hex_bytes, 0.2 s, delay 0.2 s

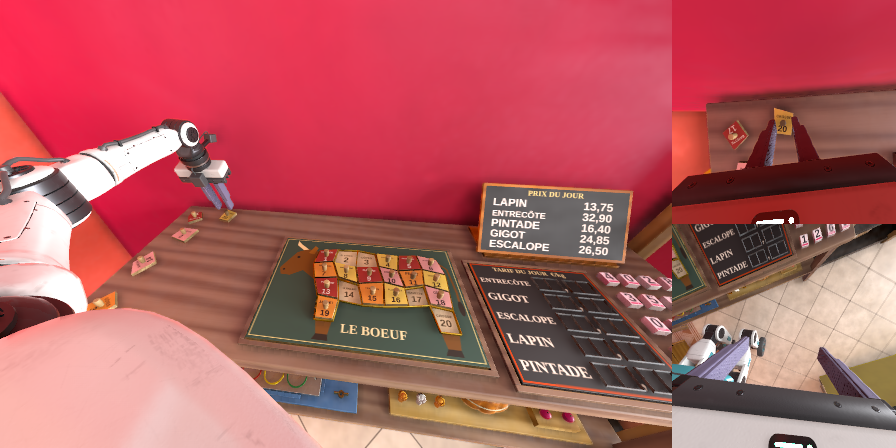R 465 199 -96, 0 100 0, 81 0 -59, 128. L -372 413 633, 1 97 26, 100 0 -5, 28. Base. Head 36 38. Camera 468, 0 62 79, 100 0 0

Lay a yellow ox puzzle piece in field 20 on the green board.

8008008008008008000007FF7FB809800800800C6F800800800800800
